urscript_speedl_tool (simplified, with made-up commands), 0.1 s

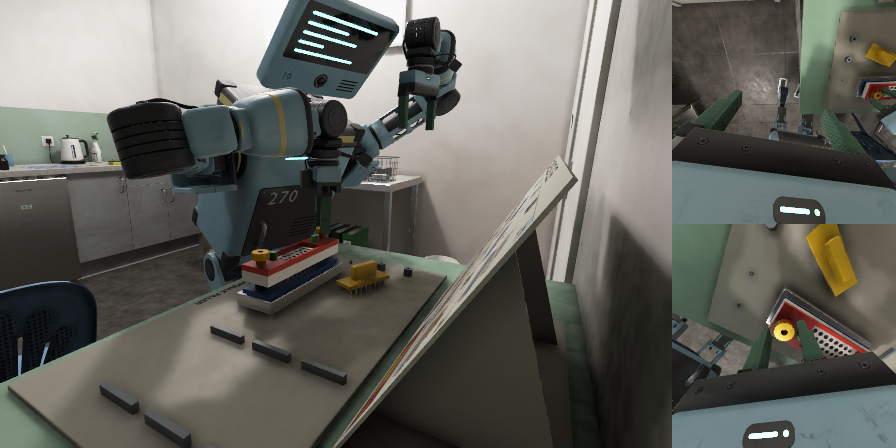R -24 170 719, 0 100 0, 24 0 -97, 36. L 204 -40 939, 0 100 0, -71 0 -70, 110. Base. Camera 282, 0 23 97, 100 -2 0

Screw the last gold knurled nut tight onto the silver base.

right: speedl(in_tool([0.000, 0.000, 0.000, 0.00, -0.01, 2.13]), a=5)
right: rq_move(248)
left: speedl(in_tool([0.000, 0.000, 0.000, 0.00, 0.00, 0.00]), a=5)
left: rq_move(0)
set_base([0.000, 0.000, 0.00])
